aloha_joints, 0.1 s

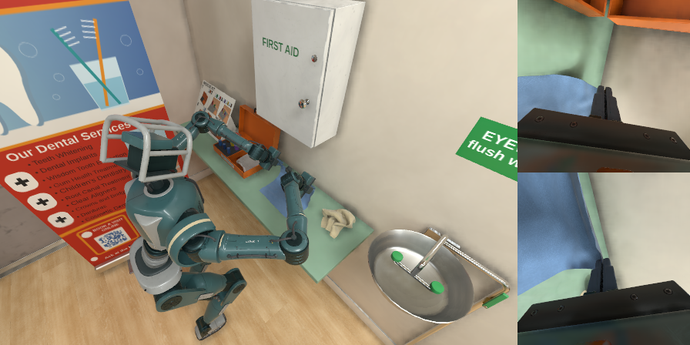R joints 98 45 -98 101 -125 63 -25, 616 -203 107, 70 0 -71, 71 0 70, 2. L joints 111 14 -115 89 64 -61 -3, 615 29 107, 71 0 -71, 71 0 71, 1. Torso joints 266. Base. Camera -4 -684 935, 41 60 -69, 81 -59 -4
[1.934, 0.240, -2.009, 1.550, 1.109, -1.070, -0.049, 0.01, 1.712, 0.793, -1.711, 1.756, -2.175, 1.107, -0.430, 0.02, 0.266, 0.000, 0.000, 0.000]

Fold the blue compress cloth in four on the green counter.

[1.946, 0.257, -1.999, 1.609, 1.108, -1.094, -0.014, 0.00, 1.717, 0.829, -1.709, 1.824, -2.188, 1.129, -0.405, 0.00, 0.266, 0.000, 0.000, 0.001]
